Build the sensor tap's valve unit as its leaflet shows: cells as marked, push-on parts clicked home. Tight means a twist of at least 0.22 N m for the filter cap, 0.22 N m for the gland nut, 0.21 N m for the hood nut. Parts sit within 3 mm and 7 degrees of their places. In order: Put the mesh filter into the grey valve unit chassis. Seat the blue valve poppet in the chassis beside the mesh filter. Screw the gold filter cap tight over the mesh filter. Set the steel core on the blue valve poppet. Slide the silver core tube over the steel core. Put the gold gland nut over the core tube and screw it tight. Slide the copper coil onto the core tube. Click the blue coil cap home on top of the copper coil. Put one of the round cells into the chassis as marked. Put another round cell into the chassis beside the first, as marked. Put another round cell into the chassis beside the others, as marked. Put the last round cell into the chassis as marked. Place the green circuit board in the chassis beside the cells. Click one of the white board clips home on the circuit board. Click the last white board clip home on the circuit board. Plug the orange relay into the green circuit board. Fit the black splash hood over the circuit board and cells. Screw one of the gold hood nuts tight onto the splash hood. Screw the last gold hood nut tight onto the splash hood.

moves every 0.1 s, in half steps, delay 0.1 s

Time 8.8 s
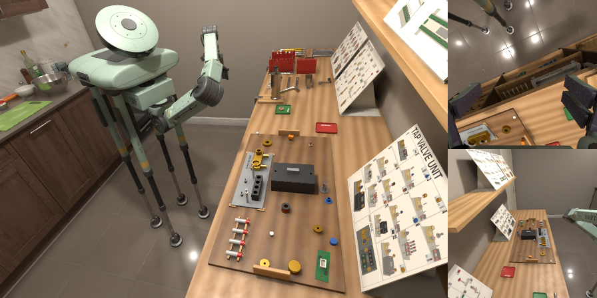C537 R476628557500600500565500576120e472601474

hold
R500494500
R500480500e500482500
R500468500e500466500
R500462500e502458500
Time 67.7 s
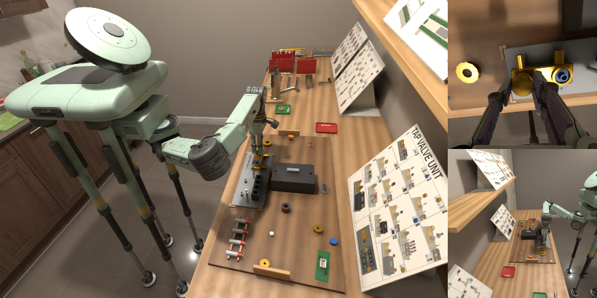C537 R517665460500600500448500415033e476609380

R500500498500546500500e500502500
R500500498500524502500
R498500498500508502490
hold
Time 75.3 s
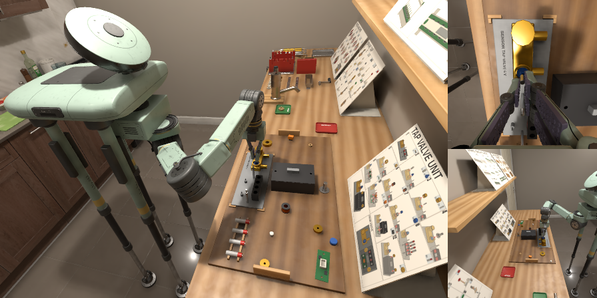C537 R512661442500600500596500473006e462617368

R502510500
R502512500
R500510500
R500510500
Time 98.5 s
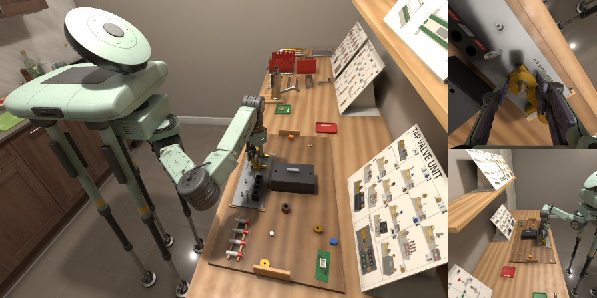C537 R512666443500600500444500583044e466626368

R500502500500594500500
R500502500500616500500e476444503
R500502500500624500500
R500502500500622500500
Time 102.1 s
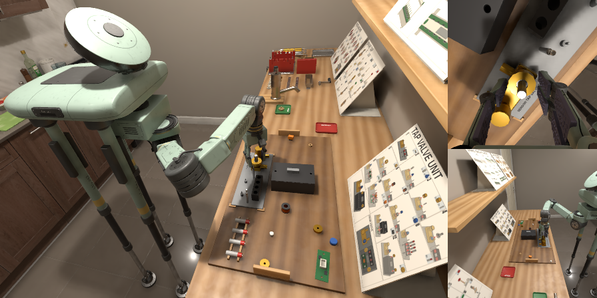C537 R512667443500600500412500453051e462616369

R500500500500388500500e512528497
R500500502500386500500e506514499
R500502500500386500500e500500500
R500500500500388500500e500500500
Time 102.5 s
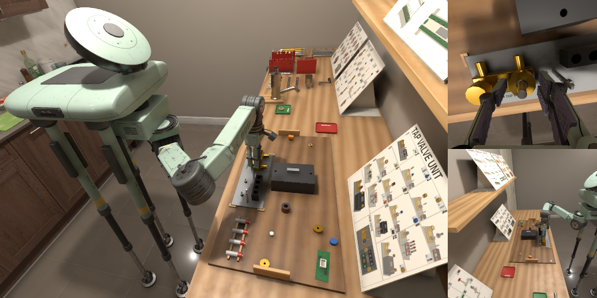C537 R512667443500600500475500403051e464620369

R500500500500388500500e498498498
R500500500500388500500e500502500
R500500500500388500500e498496500
R500500500500388500500e500502500
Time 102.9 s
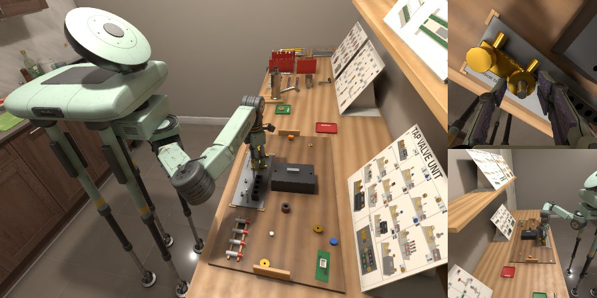C537 R512667443500600500553500415051e464620368

R500500500500386500500e500500500
R500500500500388500500e502504500
R500500500500388500500e500498500
R500500500500384500500e500502500
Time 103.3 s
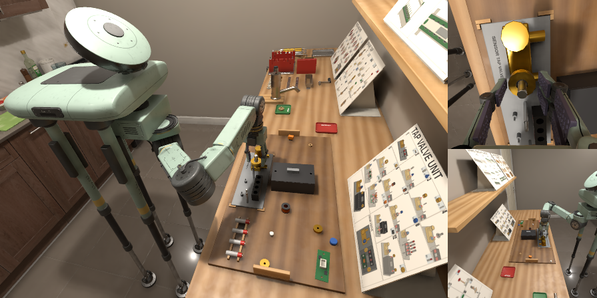C537 R512667443500600500598500483051e464620368

R500500500500388500500e498498500
R500500500500386500500e502502502
R500500500500386500500e500496502
R500500500500384500500e502504500
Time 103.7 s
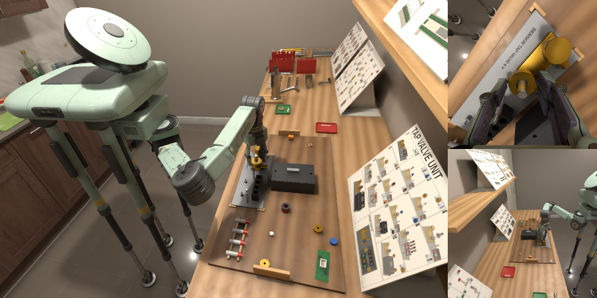C537 R512667443500600500579500561051e464620368

R500500500500388500500e500500500
R500500500500388500500e502500502
R500500500500388500500e500496502
R500500500500388500500e500500500
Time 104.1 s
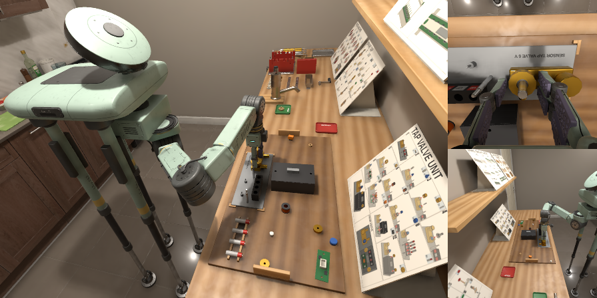C537 R512667443500600500510500600051e464620368

R500500500500388500500
R500500500500392500487
R500500500500430500500
hold
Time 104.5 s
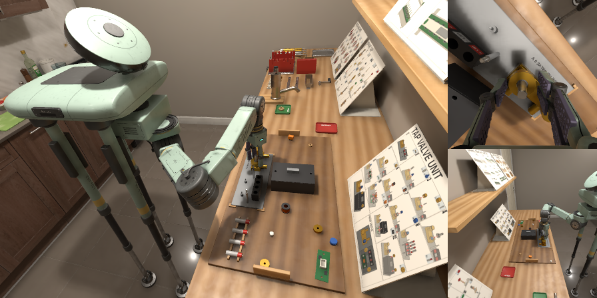C537 R512667443500600500443499582045e466626368

hold
hold
hold
R500500500500508500493
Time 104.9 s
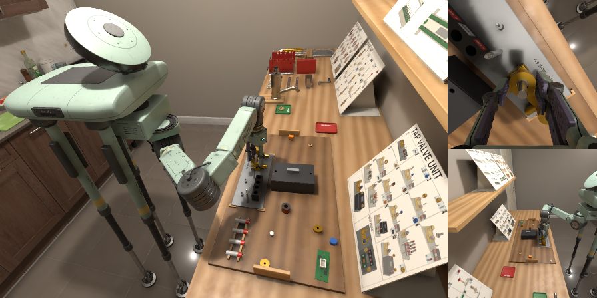C537 R512667443500600500442500582044e466626368

R500500500500550500500
R500500500498594500500e482452502
R500500500498618500504
R500500500500622500500
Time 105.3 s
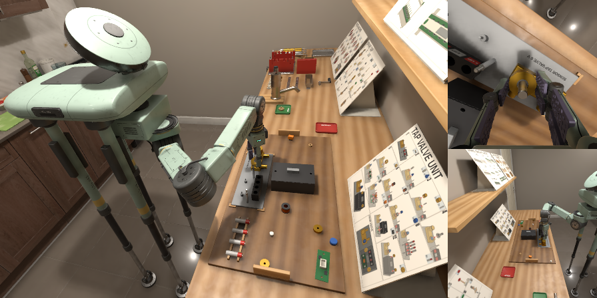C537 R512667443499600500495500600043e463618369

R500500500500624498500
R500500500498622500500
R500500500498622500500e491474506
R500500500500622500500e500500500
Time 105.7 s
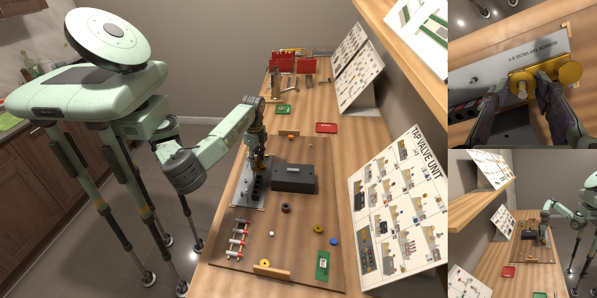C537 R512667443500600500575500566043e459609370

R500500500500622500500e502502500
R500500500500624500500e504504501
R500500500500624500500e502504500
R502500500500624500500e500498502
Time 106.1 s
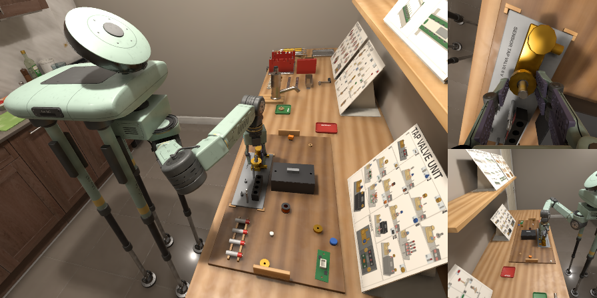C537 R512667443500600500599500484043e460610370

R502500500500624500500e502502502
R502500500500622500500e498494502
R502500500500624500500e502500502
R502502500500624500500e500496502
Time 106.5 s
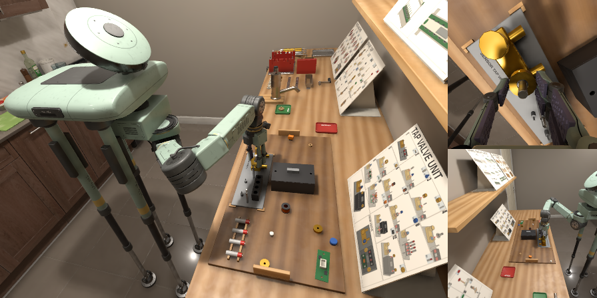C537 R512667443500600500549500413043e460610370

R502502500500622500500e500500500
R502502500500624500500e503508497
R502502500500624500500e502502500
R500502500500622500500e500500500
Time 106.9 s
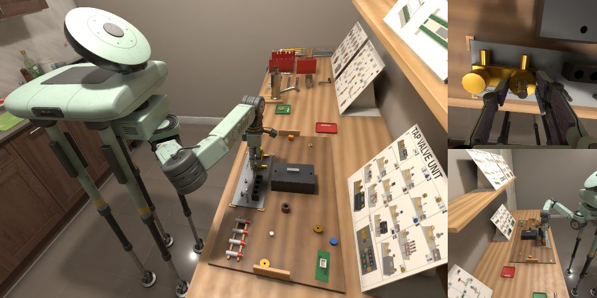C537 R512667443500600500464500407043e460610370

R500502498500624500500e500502500
R500502498500624500500e498500500
R500502500500624500500e500502500
R500502500500618500500e498496500
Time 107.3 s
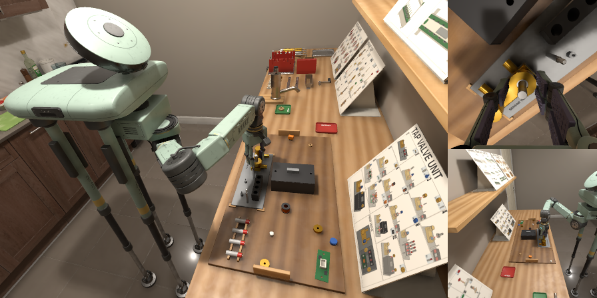C537 R512667443500600500405500470043e460610370

R500502500500574500500
R500502500500528500500
hold
hold
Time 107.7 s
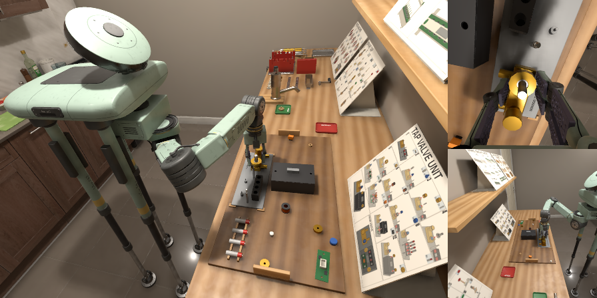C537 R512667443500600500400500503043e459609370

R500502500500500500510
R500502500500500500507
hold
hold
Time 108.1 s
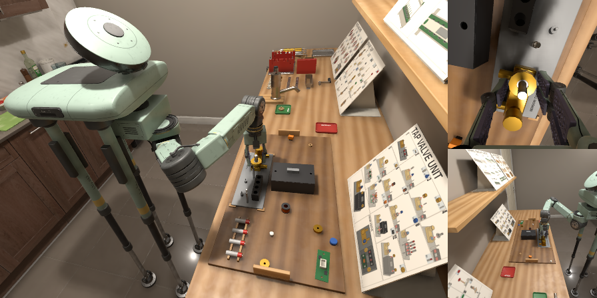C537 R512667443500600500400500503051e459609370

R500498498500492500500
R500498500500454500500
R500498500500414500500e519544492
R500500500500392500500
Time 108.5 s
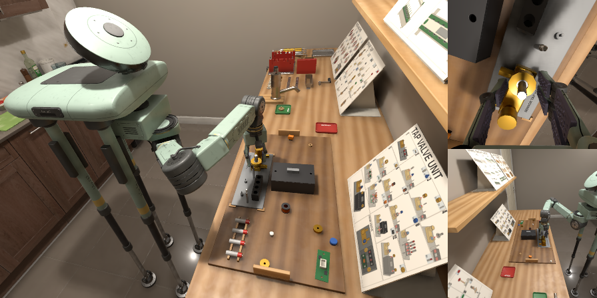C537 R512667443500600500404500472051e461613369

R500500500500386500500
R500500500500388500500e512528497
R500500500500388500500e506512501
R500502500500384500500e500500500
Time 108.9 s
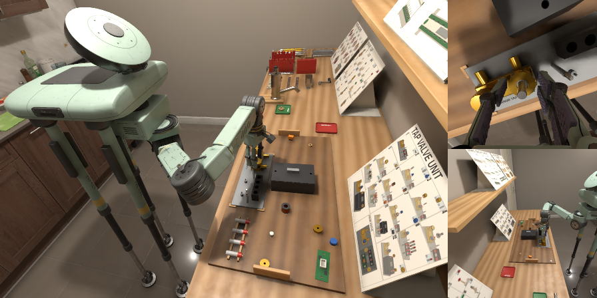C537 R512667443500600500455500411051e464620368

R500500502500386500500e502500500
R500500500500388500500e500496502
R500500500500386500500e500500500
R500500500500388500500e498498498
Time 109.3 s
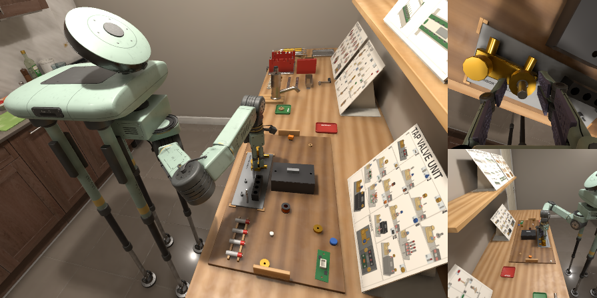C537 R512667443500600500535500406051e464620368

R500500500500386500500e502504500
R500500500500386500500e500500500
R500500500500388500500e500500500
R500500500500388500500e498498498
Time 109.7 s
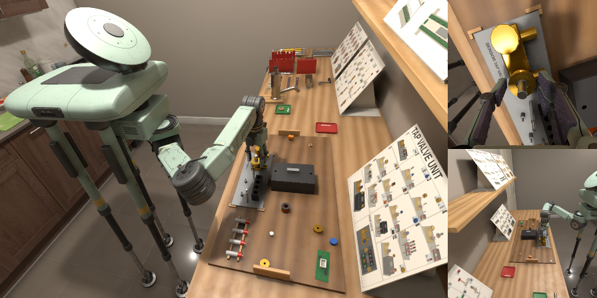C537 R512667443500600500593500463051e464620369

R500500500500386500500e500504498
R500500500500384500500e498498498
R500500500500388500500e500502498
R500500500500388500500e498498498
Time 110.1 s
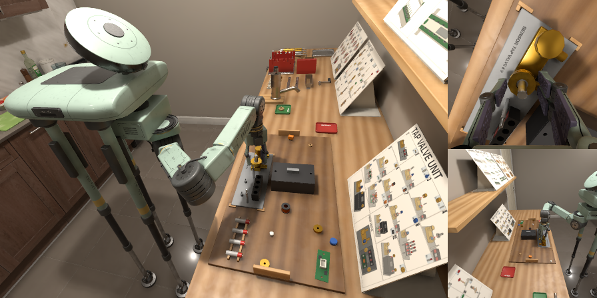C537 R512667443500600500591500542051e464620368

R500500500500384500500e502502502
R500500500500386500500e500500500
R500500500500388500500e502502502
R500500500500386500500e498496500
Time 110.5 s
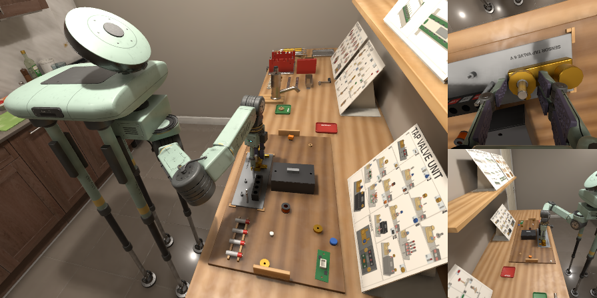C537 R512667443500600500529500596051e464620368

R500500500500388500500e500500500
R500500500500386500500
R500500500500392500487
R500500500500434500500
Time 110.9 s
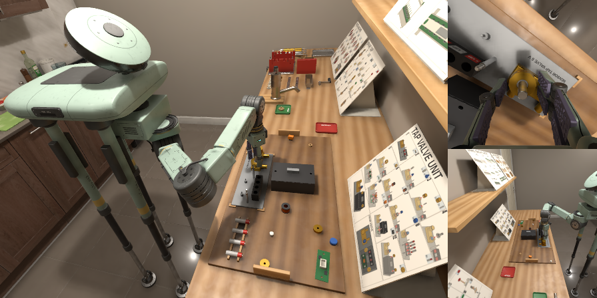C537 R512667443500600500452500588050e466625368

R500500500500474500500
hold
hold
hold
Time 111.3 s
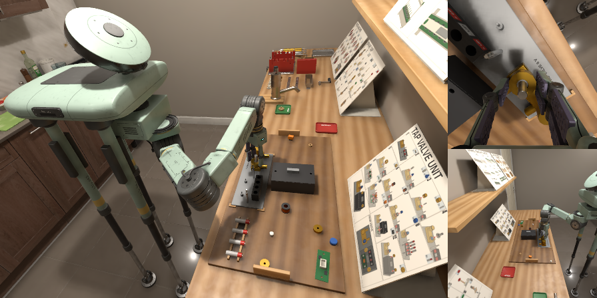C537 R512667443500600500442500581044e466626368

R500500500500508500493
R500502500500550500504
R500502500500594500500e482456502
R500502500500618500500
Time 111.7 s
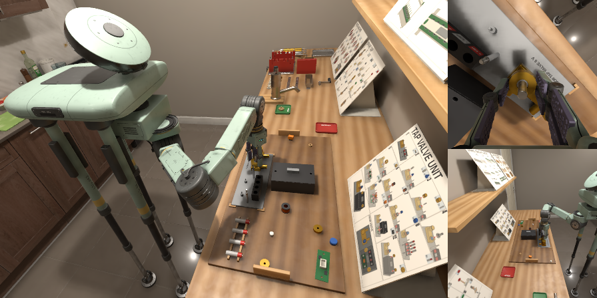C537 R512667443500600500473500596043e464622368

R500502500500622500500
R500502500500624500500
R500502500500622500500
R500502500500622500500e489472506
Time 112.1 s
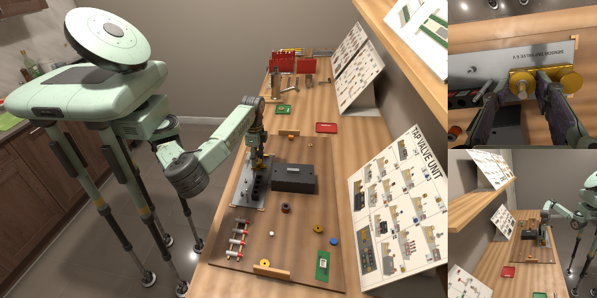C537 R512667443500600500558500582043e460610370

R500502500500622500500e501496504
R500502500500624500500e502504500
R500502500500622500500e504508499
R502502500500624500500e502504500
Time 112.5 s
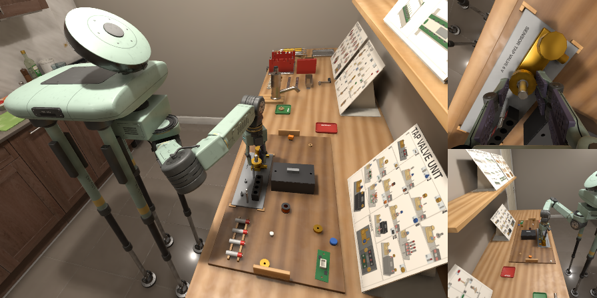C537 R512667443500600500600500506043e460610370

R502502500500622500500e500498500
R502502500500624500500e502502500
R500502500500622500500e498496500
R500502500500622500500e500500500
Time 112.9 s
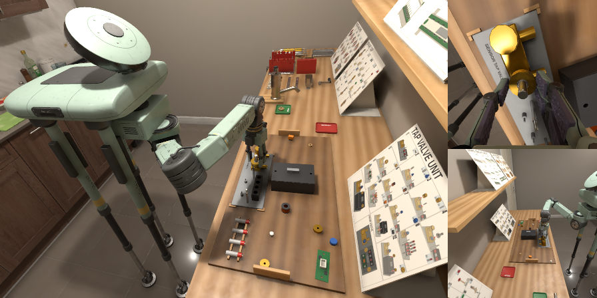C537 R512667443500600500567500426043e460610370

R500502500500622500500e500500500
R500502500500622500500e500502498
R500502500500622500500e503510497
R500502500500622500500e502504498
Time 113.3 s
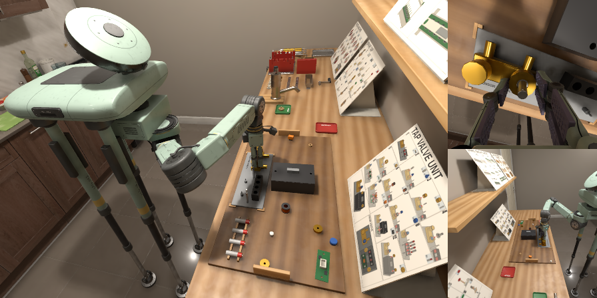C537 R512667443500600500484500401043e460610370

R500502500500622500500e502504498
R500502500500622500500e500502498
R500502500500622500500e498498500
R500502500500622500500e500502498
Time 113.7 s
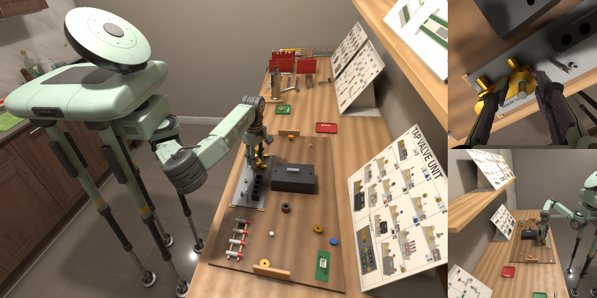C537 R512667443500600500413500450043e460610370

R500502500500614500500e498498500
R500502500500572500500
R500502500500528500500
hold
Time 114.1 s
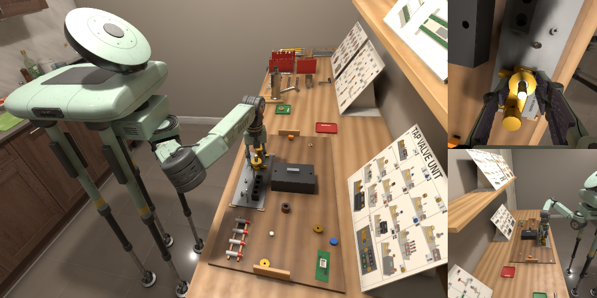C537 R512667443500600500400500503043e459609370

hold
R500502500500500500510
R500502500500500500507
hold
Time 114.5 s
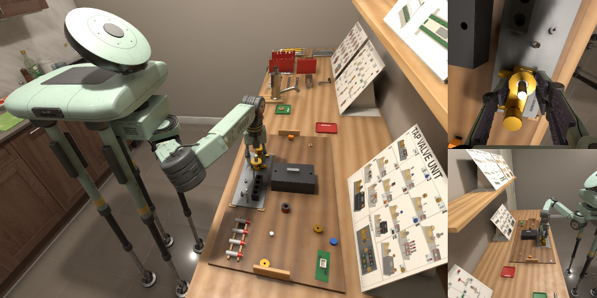C537 R512667443500600500400500503051e459609370

hold
R500500500500490500500
R500500500500450500500
R500500500500404500500e518548488
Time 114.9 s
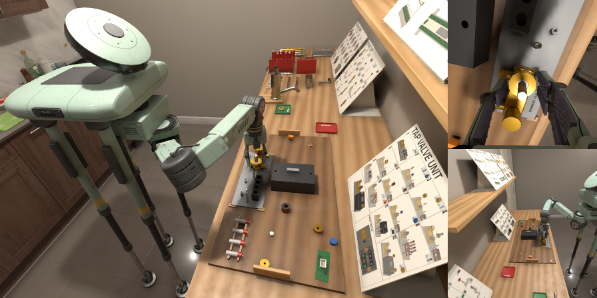C537 R512667443500600500401500488051e460610370

R500500500500382500500
R500500500500380500500
R500500500500378500500e512528497
R500500500500376500500e506516499
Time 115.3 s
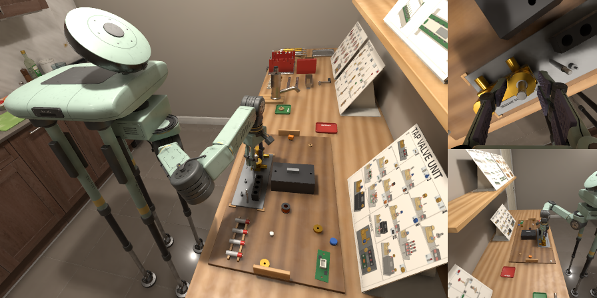C537 R512667443500600500445500416051e464620368

R500500500500378500500e498496500
R500500502500378500500e502504500
R500500500500378500500e500498500
R500500500500376500500e500500500
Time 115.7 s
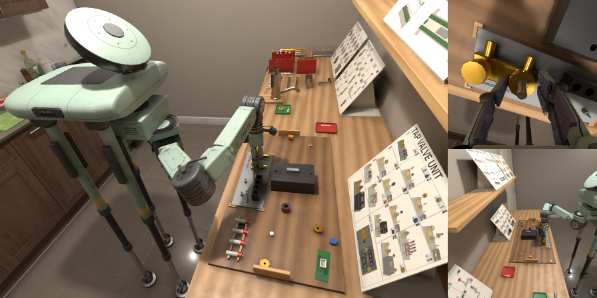C537 R512667443500600500531500405051e464621368

R500500500500378500500e498494500
R500500500500376500500e502504500
R500500500500378500500e500500500
R500500500500378500500e498496500
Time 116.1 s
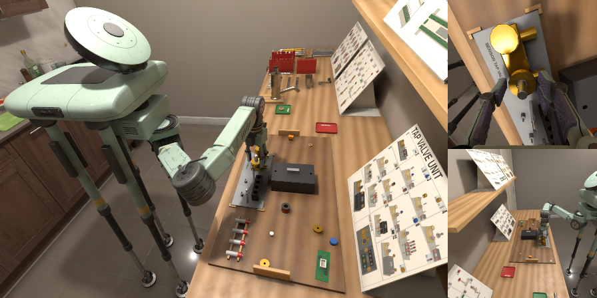C537 R512667443500600500594500465051e464621368

R500500500500378500500e500500500
R500500500500376500500e500500500
R500500500500376500500e502504500
R500500500500376500500e498496500
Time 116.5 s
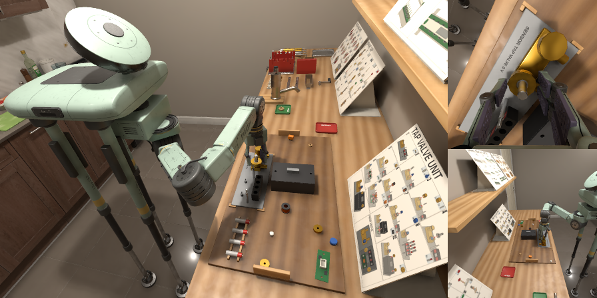C537 R512667443500600500586500551051e464621368

R500500500500378500500e502506500
R500500500500376500500e498496500
R500500500500378500500e500500500
R500500500500386500485e496490501
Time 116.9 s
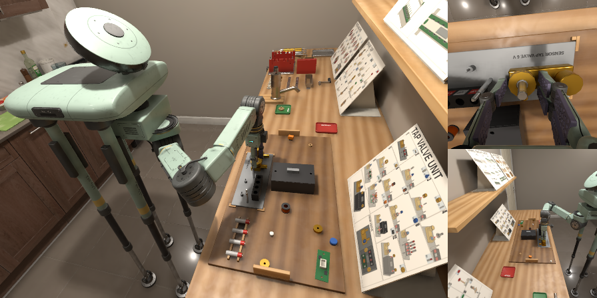C537 R512667443500600500516500599051e464621368

R500500500500426500500
R500500500500472500500
R500500500
hold
